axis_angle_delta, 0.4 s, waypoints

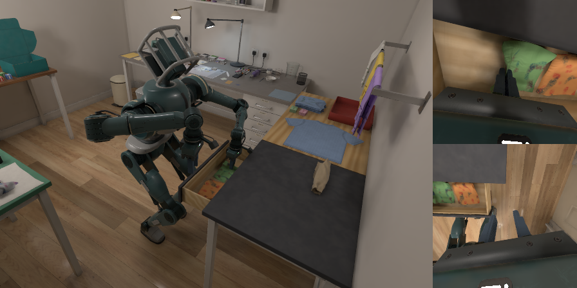R 400 -304 977, 1 0 -100, 25 -97 0, 36. L 379 124 673, 0 -11 -99, -1 -99 11, 3. Base. Camera 813 -915 1592, -38 73 -57, 86 50 6

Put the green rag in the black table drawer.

right position: 0.0 0.0 0.0
left position: 0.0 0.4 -0.5; rotation: 0.99 -0.10 0.00 1.6; gripper: 0.0
base: 0.0 0.0 0.0
